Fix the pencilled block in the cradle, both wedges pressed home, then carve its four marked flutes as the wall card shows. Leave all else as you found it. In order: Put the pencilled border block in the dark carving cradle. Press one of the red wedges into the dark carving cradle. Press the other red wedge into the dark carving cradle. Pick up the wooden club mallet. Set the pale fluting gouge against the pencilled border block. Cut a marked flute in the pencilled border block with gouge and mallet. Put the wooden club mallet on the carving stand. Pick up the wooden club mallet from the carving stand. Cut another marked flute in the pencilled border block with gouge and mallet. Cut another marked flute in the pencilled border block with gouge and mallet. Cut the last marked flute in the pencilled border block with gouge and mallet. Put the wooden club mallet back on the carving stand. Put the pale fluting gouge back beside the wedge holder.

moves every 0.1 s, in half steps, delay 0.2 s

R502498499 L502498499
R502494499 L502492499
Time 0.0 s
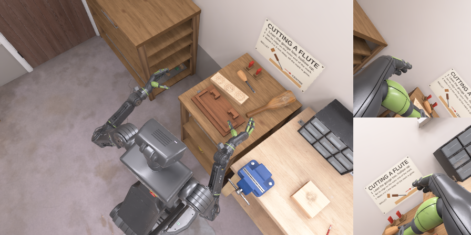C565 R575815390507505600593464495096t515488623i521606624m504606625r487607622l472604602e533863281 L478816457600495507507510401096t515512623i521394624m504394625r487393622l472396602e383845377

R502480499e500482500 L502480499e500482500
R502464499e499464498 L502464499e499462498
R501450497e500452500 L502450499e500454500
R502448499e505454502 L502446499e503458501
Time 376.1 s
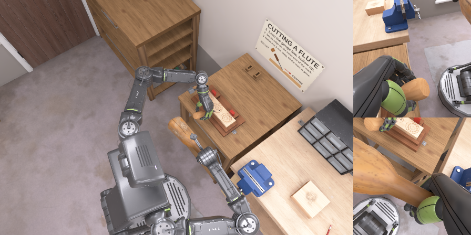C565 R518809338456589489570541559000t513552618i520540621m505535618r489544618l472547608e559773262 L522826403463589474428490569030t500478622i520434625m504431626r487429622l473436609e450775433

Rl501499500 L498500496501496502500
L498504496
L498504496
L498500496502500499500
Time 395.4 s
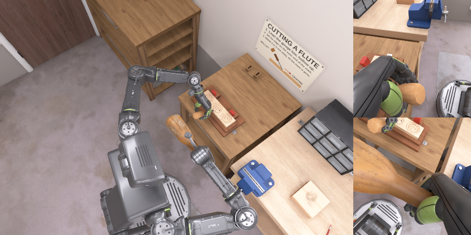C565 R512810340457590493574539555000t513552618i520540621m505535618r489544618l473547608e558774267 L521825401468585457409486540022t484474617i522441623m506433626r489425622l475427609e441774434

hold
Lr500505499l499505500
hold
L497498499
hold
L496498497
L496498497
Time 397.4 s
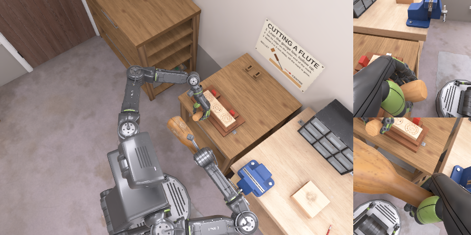C565 R515810338458590492572539558000t513552618i520540621m505535618r489544618l472547608e559774264 L520825400468585457409485540029t495477621i522435625m505432627r488428621l473428609e440774434

hold
Lt516459486l500502500
Lt516460487
Lt516460487i498519492
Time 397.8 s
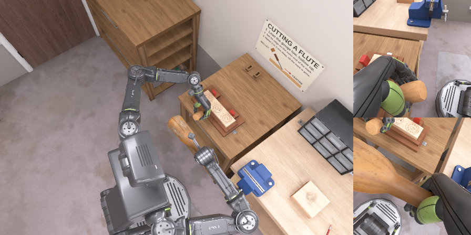C565 R515810339456590491572540557000t513552618i520540621m505535618r489544618l473547608e559774264 L521826401467584457409485540027t491476620i522437624m505432626r488426622l473430609e441774434

L498496496
Lt516461487l501503500
hold
hold
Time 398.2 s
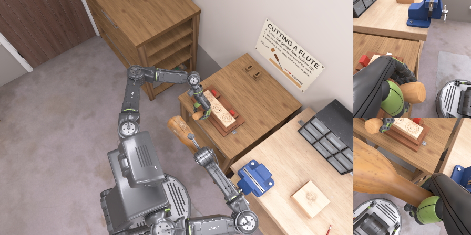C565 R515810339457590492572540557000t513552618i520540621m505535618r489544618l473547608e559774264 L520825401468584457409485540025t487475618i520438624m505432626r488426622l472429609e440774434

R498494496505500502500 L500492496497504499500t518463489
L503486496494506497500
R499494498 L504488495491506496500
L504494498492506498500
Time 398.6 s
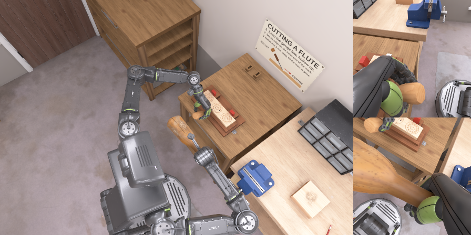C565 R515810338457590492572540557000t513552618i520540621m505535618r489544618l473547608e559774264 L521825401467584457410486541023t485475617i520440623m505433626r489425622l473428609e440774434

L501500497
L499504498
L498504496
hold
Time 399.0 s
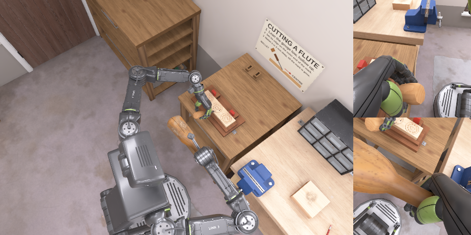C565 R515810339457590492572540557000t513552618i520540621m505535618r489544618l473547608e559774264 L521824401467582454411490545023t484475617i520440623m505433626r489425622l473427609e442775434

hold
hold
L498494496
L498490496501496502500
L498490496502494504500i500515493m500512495r501505499l500504500
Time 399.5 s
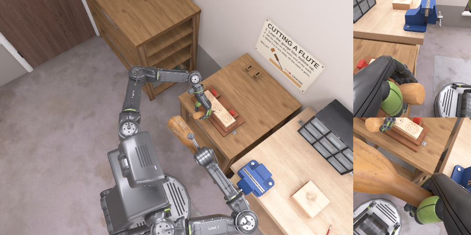C565 R515810339457590492572540557000t513552618i520540621m505535618r489544618l473547608e559774264 L521825401468583454411490545023t484475617i520440623m505433626r489425622l473427609e442775434

L498496496504494503500
L498502496
L498504496501498502500
hold
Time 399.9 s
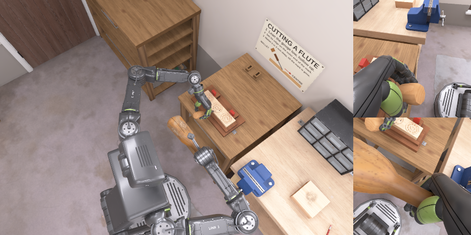C565 R515810339457590492572540557000t513552618i520540621m505535618r489544618l473547608e559774264 L521824401468583455410488541022t484474617i521441623m505433626r490425622l474427610e441774434

L499500498i500514494r500504500l499504500
hold
hold
L496496500i498512495r500505499l498504500
L493492504
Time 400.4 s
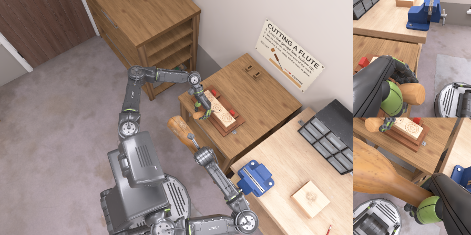C565 R515810339457590492572540557000t513552618i520540621m505535618r489544618l473547608e559774264 L521825401468583455410488541022t484474617i523442623m505433626r490425622l474426609e441775434

L493496504
L496502502e500494500
hold
hold
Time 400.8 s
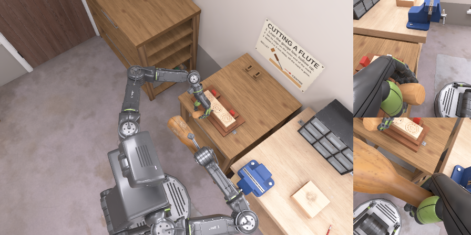C565 R515810339457590492572540557000t513552618i520540621m505535618r489544618l473547608e559774264 L520825402468583454410488541022t484474617i522441623m505433626r490425622l474426609e440774434

hold
hold
R531524529500522496500 L498498496
R565556558494542489500 L498500496
R589570568490550485500e485508560 Li498513494l497505500
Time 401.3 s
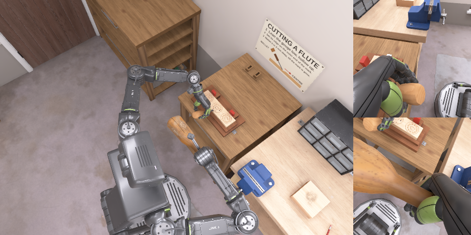C565 R515810339457590492572540557000t513552618i520540621m505535618r489544618l473547608e559774264 L520825402468583454410488541022t484474617i522441623m505433626r490425622l474426609e440774434

R578556556493540488500 L499500498
R495490496507502501500l499500500
R412422429517468516500i498483488l499497499 Lt534461490i500511496m500513495r498507498l499504500
R390410414518460517500l499497499 L492494486
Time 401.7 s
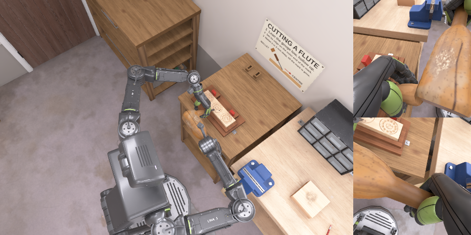C565 R529823352463593494587536534000t513550618i520537620m505534617r489544618l473550609e557776274 L521826404469584455409488540021t482474616i521442622m505433626r490424622l473424609e440774434

R431446448512476509500i497479486l501499500
R482482487505494504500l499500500 Lt524459486i498517493r500504499l500503500
R500494504l501500500 Lt518458485i497520492l500503500
Lt516458485r500502500
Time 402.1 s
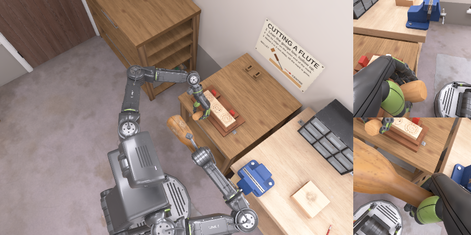C565 R513810339457590494574539556000t513552618i520539621m505535618r489544618l472547608e559774266 L520825401468583455410487541028t494477621i523436625m505431627r488427621l472428609e440774434

Lt515459485i498521491l500503500
hold
Lt515460486r501503500
L498496496500502500500
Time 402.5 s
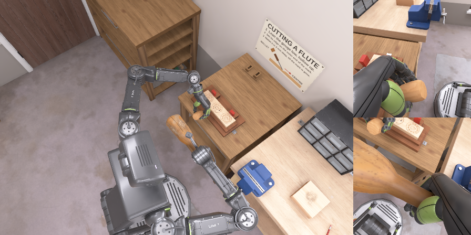C565 R513810340457590492573540555000t513552618i520540621m505535618r489544618l472547608e559774267 L520826402468583454410487541028t492476620i521436625m505431627r488426622l472431609e440774434

L499492498497506499500t515461486i500519492r501504499l502503499
L501488497494508497500
L501490497494510497500
L500494496494512497500t517462488i498515494m499513495l500503500
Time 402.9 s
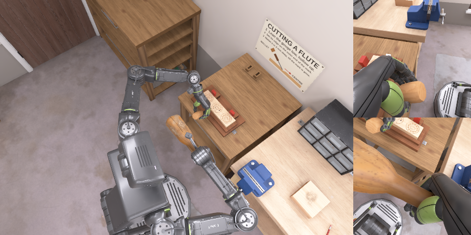C565 R513810339457590493573540555000t513552618i520540621m505535618r489544618l472547608e559774267 L520825402467583454410488542026t488475619i521438624m505432626r489426622l473429609e441774434

L500496496494512497500
L500496496494510497500
L499496498494510497500
L499496498495510496500
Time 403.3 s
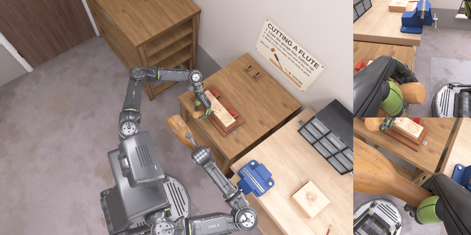C565 R513810339457590492573540555000t513552618i520540621m505535618r489544618l472547608e559774267 L521824402466581453414493550024t485474618i521440623m505432626r489425622l473428609e443775434

L501500497496506497500
L500504496
hold
hold
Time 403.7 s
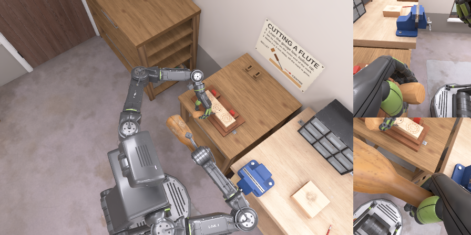C565 R513810339457590492573540555000t513552618i520540621m505535618r489544618l472547608e558774267 L521824402465580452417497556023t485474617i521440623m505432626r489425622l473427609e445776434

hold
L498492496504496503500
L500488496506490506500
L499486494507486508500
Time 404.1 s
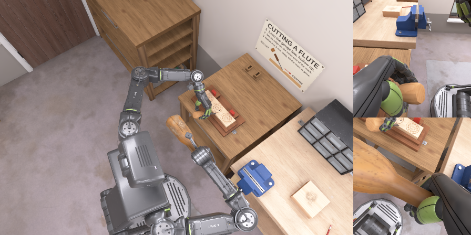C565 R513810339457590493573540555000t513552618i520540621m505535618r489544618l472547608e559774267 L521824402465580452417497556023t485474617i521440623m505432626r489425622l474427609e445776434

L498486492507486508500r501504499
L501488493507488505500
L499494494507488505500
L499496494507486505500
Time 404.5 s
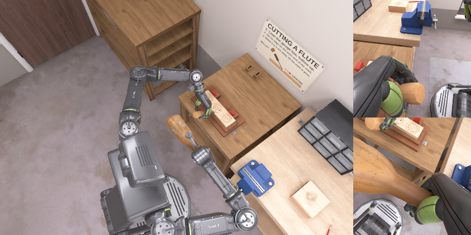C565 R513810339457590492573540555000t513552618i520540621m505535618r489544618l472547608e559774267 L521822401465581452413490548023t485474617i521440623m505432626r489425622l473427609e443775434

L499498494507488505500
hold
L500498496501498502500
L501498497500498500500
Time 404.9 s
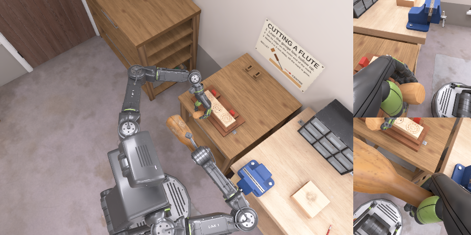C565 R513810339457590492573540555000t513552618i520540621m505535618r489544618l472547608e559774267 L521822400466582453409484539023t484474617i521440623m505432626r490425622l473427609e441773434

hold
L498496496
hold
L496498497503502496500
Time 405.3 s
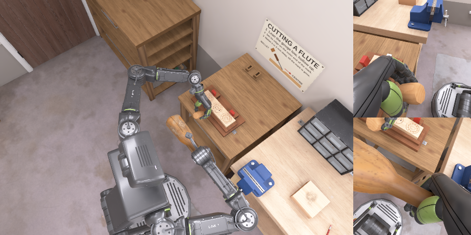C565 R513810339457590492573540555000t513552618i520540621m505535618r489544618l472547608e559774267 L521822400466582453409484538023t484474617i521440623m505432626r490425622l473427609e441773434

L496502497505504493500
L496506497505504493500
L498506496503502494500
L498506496502502495500
